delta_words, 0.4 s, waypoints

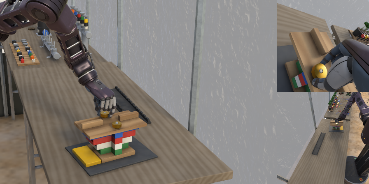R -97 550 1259, 0 100 0, 90 0 -43, 15, tips 10 19 105, 13 57 105, 6 37 54, -8 34 49, -18 33 44. Base. Camera 676, 1 35 94, 100 -2 0

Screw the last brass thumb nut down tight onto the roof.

R right 1 away 2 ccw 40 open 3t501498500i500501500m500500501r500500500l501500500 B500500500
